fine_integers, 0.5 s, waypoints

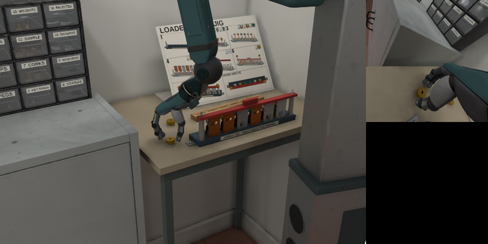R 307 325 26, 2 -2 -100, 60 80 0, 38, tips 15 20 125, 24 74 125, 6 74 125. Base. Camera -722 516 551, 89 -20 -42, -23 -97 -2
30658,32494,2609,9893,29540,-120,3838,1522,2029,12451,2378,7364,12532,636,7370,12536,0,0,0

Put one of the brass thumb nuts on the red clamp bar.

30658,32494,1609,9897,29530,-161,3251,1522,2528,12451,2378,6864,12532,636,6870,12536,0,0,-6
